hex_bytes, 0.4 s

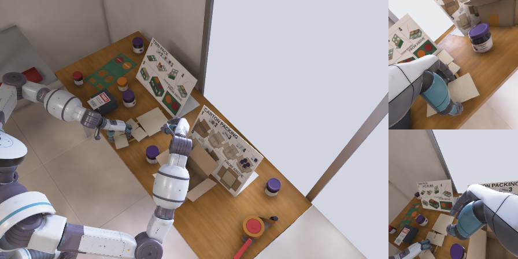R -60 1470 951, -60 66 45, 68 14 72, 27, tips 21 34 153, 30 81 154, 6 82 155. L -336 1780 1069, 1 100 1, -92 2 -40, 66, tips 21 -14 153, 30 -100 155, 5 -101 155. Base. Camera 1828, 4 84 54, 100 -5 0

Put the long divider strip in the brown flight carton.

7E580D81D81C7F471FC6B8008008008008008008008008007F87F9767800800800919800800800800800800800800800800800800
